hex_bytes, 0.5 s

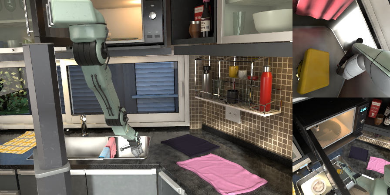R -83 785 1636, 31 95 5, -18 0 98, 2, tips 20 42 148, 22 71 150, 8 54 78, -14 51 69. Camera 1556, -1 20 98, 100 4 0

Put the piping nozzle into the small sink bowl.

800800800800800800EA57FF7A58027F48548038008008008007FF81A
